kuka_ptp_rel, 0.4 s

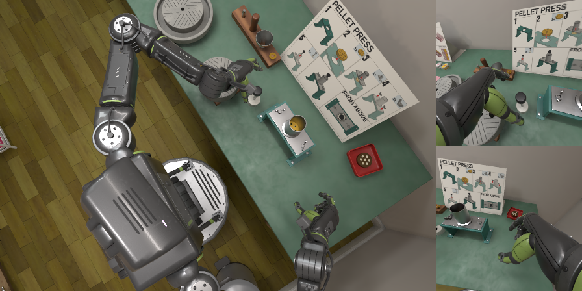R joints 78 76 -63 133 72 -64 80, 426 -203 234, 8 49 -87, 99 -16 0, 41, tips 15 8 125, 15 85 125, 6 43 74, -10 40 66, -22 39 60. L joints 82 60 -80 128 46 -83 113, 489 207 170, 26 -33 -91, -80 -59 -1, 96, tips 15 12 123, 23 -106 124, 6 -106 125, -10 -40 66, -21 -39 59. Torso joints 381. Base. Camera 212 -32 1106, 7 12 -99, 86 -52 0

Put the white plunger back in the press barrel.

L: PTP_REL {A1 -3.65, A2 -2.70, A3 -1.77, A4 -1.96, A5 -5.03, A6 1.40, A7 2.12}
L: GRIP(70.9)
L: SET_thumb({thumb_x -0.3, thumb_y -14.5, thumb_z 0.2})
L: SET_index({index_x -0.2, index_y 20.0, index_z 1.1})
L: SET_middle({middle_x 0.0, middle_y 17.8, middle_z -0.6})
